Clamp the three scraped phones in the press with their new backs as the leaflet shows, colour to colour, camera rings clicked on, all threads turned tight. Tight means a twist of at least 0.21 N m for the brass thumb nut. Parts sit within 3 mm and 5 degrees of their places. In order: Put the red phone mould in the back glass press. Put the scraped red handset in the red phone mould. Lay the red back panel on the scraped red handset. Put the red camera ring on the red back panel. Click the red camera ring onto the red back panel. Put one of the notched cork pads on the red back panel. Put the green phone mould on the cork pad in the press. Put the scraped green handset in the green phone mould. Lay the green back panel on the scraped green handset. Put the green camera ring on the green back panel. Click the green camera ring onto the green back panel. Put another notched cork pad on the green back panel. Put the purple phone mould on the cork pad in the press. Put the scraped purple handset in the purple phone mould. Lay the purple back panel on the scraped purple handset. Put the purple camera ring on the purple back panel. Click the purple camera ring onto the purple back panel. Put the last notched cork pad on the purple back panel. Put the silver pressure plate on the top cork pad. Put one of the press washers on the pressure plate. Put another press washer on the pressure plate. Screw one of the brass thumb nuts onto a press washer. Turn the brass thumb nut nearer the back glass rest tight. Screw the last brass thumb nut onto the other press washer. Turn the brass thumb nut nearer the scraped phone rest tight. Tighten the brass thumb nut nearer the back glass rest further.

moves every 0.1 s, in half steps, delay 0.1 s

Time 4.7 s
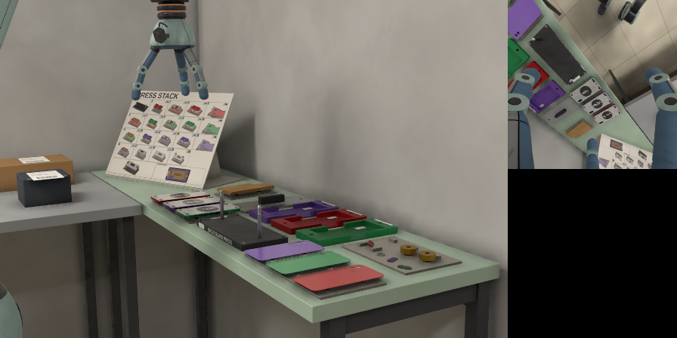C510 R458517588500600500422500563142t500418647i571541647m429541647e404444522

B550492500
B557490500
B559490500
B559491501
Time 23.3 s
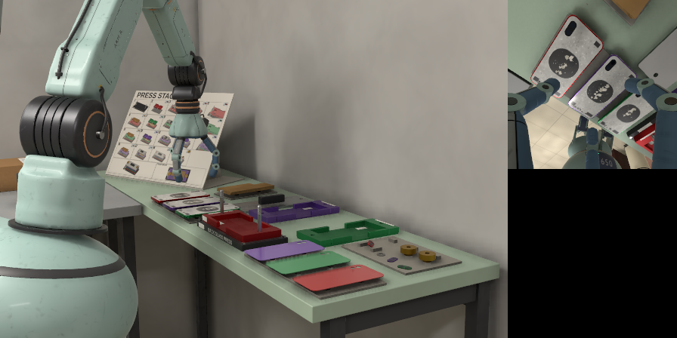C510 R457572646500600499560499420096t500444647i549528647m452528647e440455581

R478534539503516499500
R488520521
R495508509502502501500
R499502502
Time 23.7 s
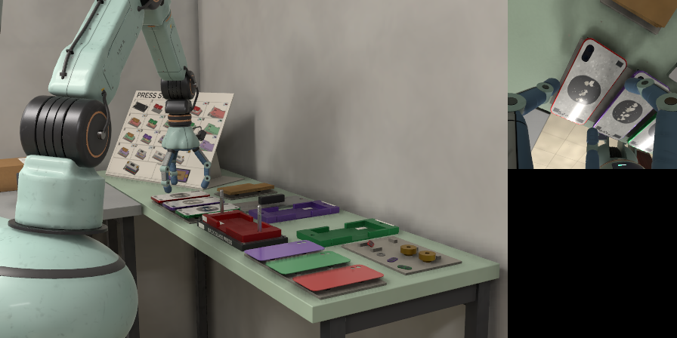C510 R452580655500600499548499412096t500444647i549528647m452528647e439462589

hold
hold
R501510496
R502520494498500499500
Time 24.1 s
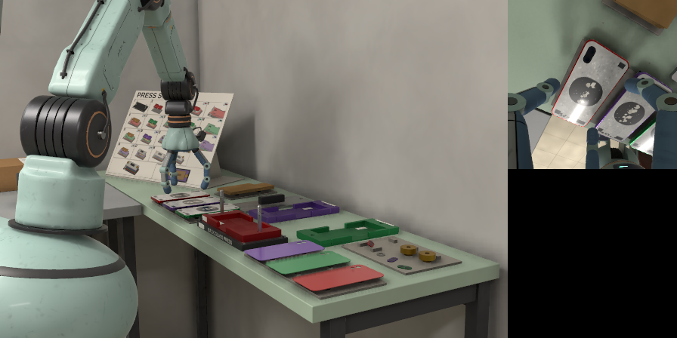C510 R452580656500600500547500412096t500444647i549528647m452528647e439462589

R501524496
R500520500
R500512500
hold
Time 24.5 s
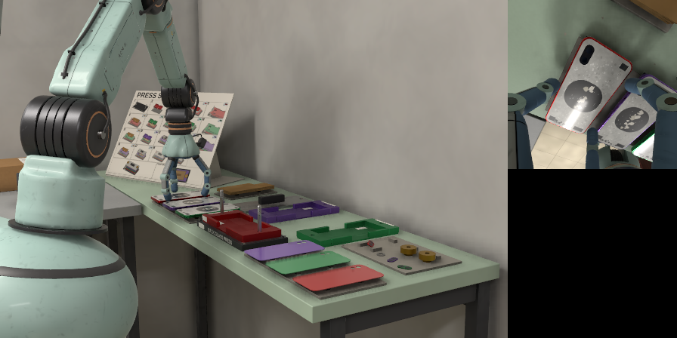C510 R452585655500600499547499412096t500444647i549528647m452528647e440464591

hold
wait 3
Rt500514500i490495500m510494500
hold
Rt500514500i491495500m509495500
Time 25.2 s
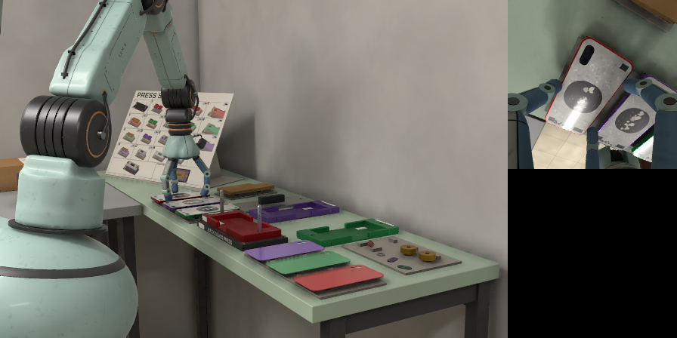C510 R452585655500600499547499412091t500447647i547527647m454527647e440464591

Rt500514498i491494499m509493499
Rt500515498i492492499m508492499
Rt500516497m506492499
Ri496492499
Ri498492499m503492499
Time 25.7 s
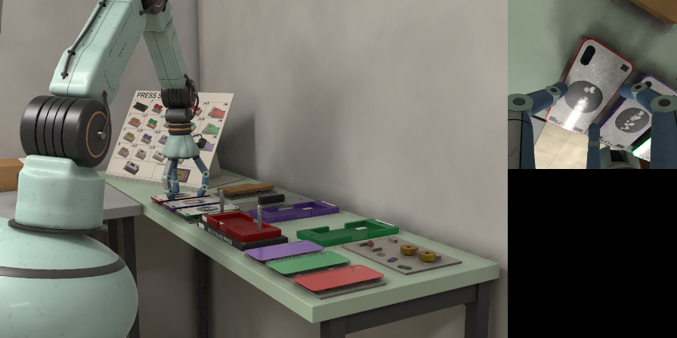C510 R452585655500600499547499412076t500455647i539526647m461526647e440464591

Rm502492499
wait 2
R501494498
R501482498
R500468500
R499460502
R499458502
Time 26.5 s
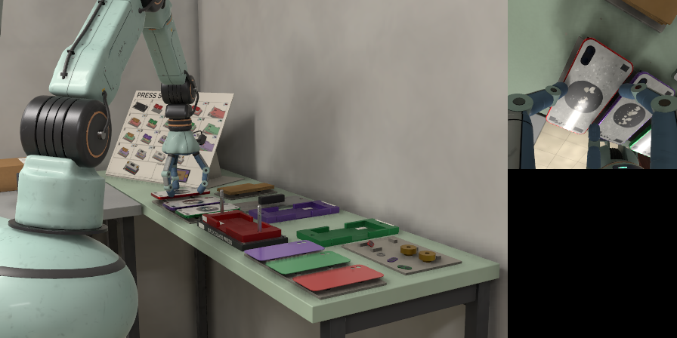C510 R452581655500600499547499412076t500455647i538526647m462526647e439462590

R500462500
R501476498
hold
hold
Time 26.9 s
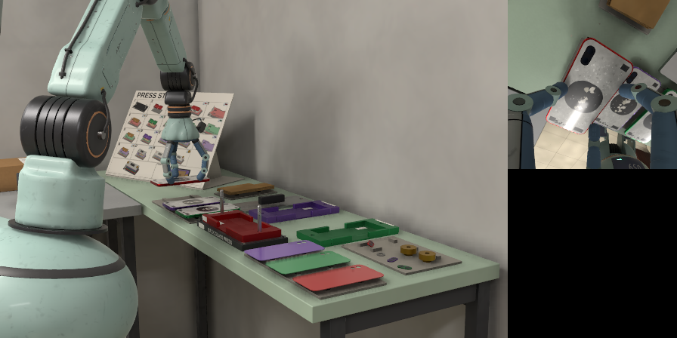C510 R452574655500600499547499412076t500455647i538526647m462526647e439459586

hold
R513486477500492500500
R528472453500484500500
R539462431503470499500
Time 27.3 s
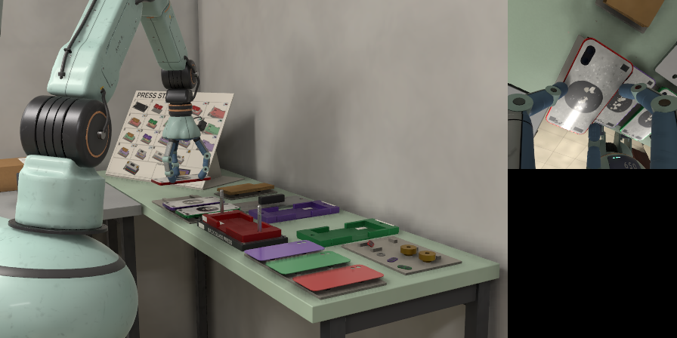C510 R454572651500600499551499414076t500455647i538526647m462526647e439458585

R545458421503456499500
R547462415501446498500
R547470415501444496500
R544478418501444496500
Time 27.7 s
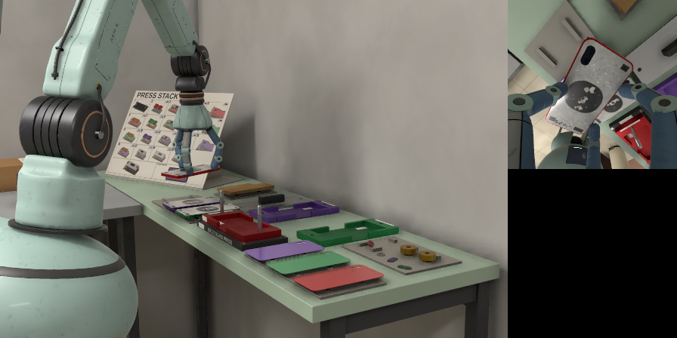C510 R463564634501600501577500436076t500455647i538526647m462526647e440449570

R543486420499444496500
R545494423499444496500
R545498423499444496500
R545498423500444494500
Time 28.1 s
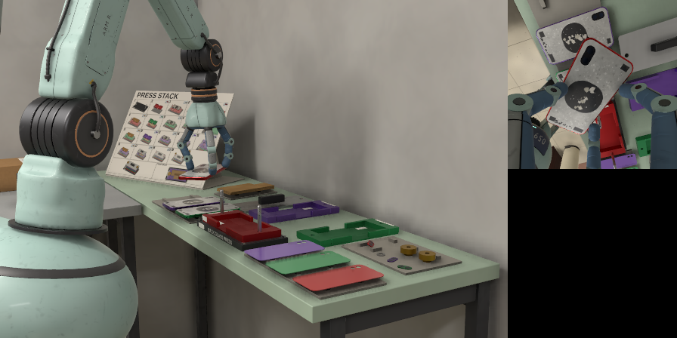C510 R473561617503600504596498474076t500455647i538526647m462526647e439443558

R543498420500444494500
R545498414500444494500
R548500413498446493500
R547500415498450495500
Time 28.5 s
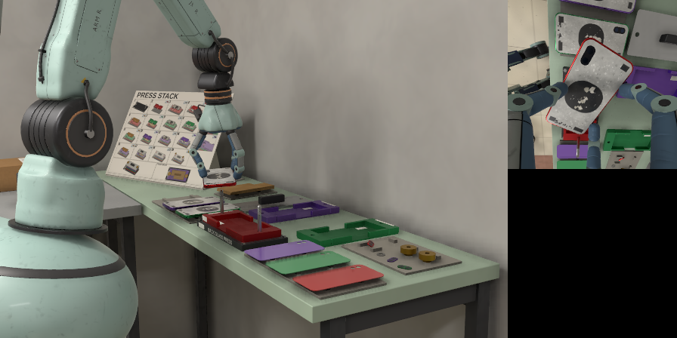C510 R483561598505600507599494515076t500455647i538526647m462526647e436440549

R545502423498456495500
R537508439498466495500
R526520458497478497500
R513540477499488497500
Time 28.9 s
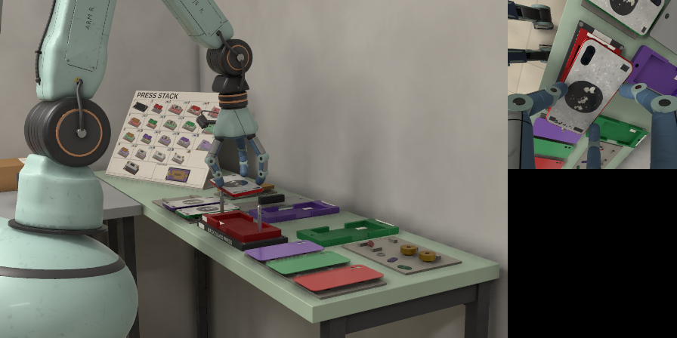C510 R492563583506600508590491543076t500455647i538526647m462526647e435439545

R506556489
R504558495
R501552498
R500532500
